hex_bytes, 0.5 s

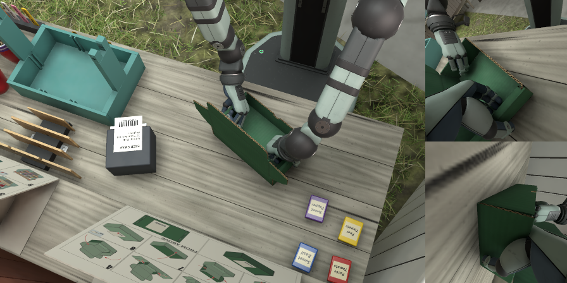R -73 1091 481, -55 69 -47, 70 7 -71, 15, tips 13 24 104, 19 51 105, 5 53 105, -10 40 52. L 85 1083 370, 23 95 -22, 68 -32 -66, 34, tips 12 -11 104, 18 -59 105, 4 -56 106, -11 -55 102. Base. Camera 1111, -10 93 36, 99 10 0

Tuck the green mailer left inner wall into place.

8018067FE800800800FED800800800800800800800800800800800800802814814800800800FFF81E6CA77A7F18D77B880088F7CD80D8277F0800800800
